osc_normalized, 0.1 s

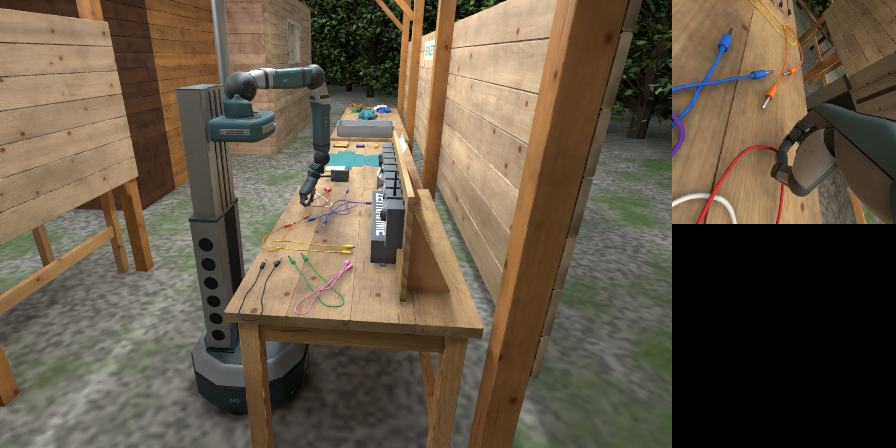R 265 200 857, -7 14 -99, -54 -83 -8, 0, tips 17 38 107, 19 51 108, 6 45 63. Base. Camera 552 -1512 1509, -8 92 -39, 100 9 1

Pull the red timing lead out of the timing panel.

[0.013, 0.019, -0.013, 0.000, 0.000, 0.000, 1.00, 0.000, 0.000, 0.000, 0.000, 0.000, 0.000, 0.000, 0.000, 0.000, 0.000, 0.000, 0.000]
